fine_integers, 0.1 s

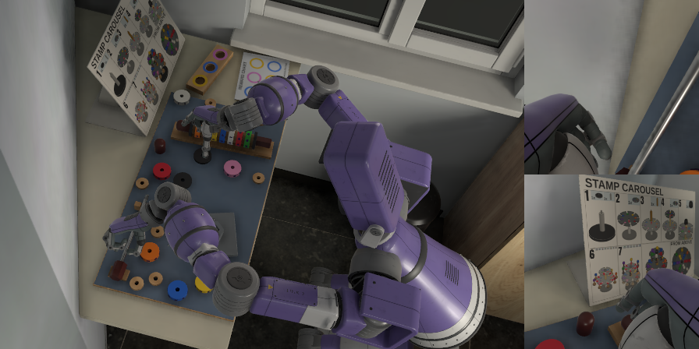R 620 -199 164, 24 24 -94, 70 -71 0, 72, tips 15 -12 123, 15 106 124, 6 44 74, -10 40 66. L 718 136 55, 0 62 -79, -100 -1 -1, 10, tips 18 -29 106, 18 -65 107, 6 -43 74, -10 -40 66. Base. Camera 390 740 1539, 2 -54 -84, -97 -21 12
62017,-19867,16364,-27478,-11267,-4808,7181,1512,-1228,12299,1547,10552,12379,593,4355,7410,-1018,4015,6618,71806,13573,5530,-18452,18272,6316,1048,1755,-2885,10640,1759,-6534,10733,609,-4331,7435,-992,-4021,6588,0,0,0

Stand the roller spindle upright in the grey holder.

62015,-19873,16365,-27480,-11266,-4805,7168,1492,-1200,12307,1568,10564,12422,593,4354,7399,-1018,4015,6608,71806,13571,5130,-18453,18277,6309,1099,1754,-2836,10658,1753,-6585,10757,602,-4298,7432,-989,-4025,6539,-20,23,-1
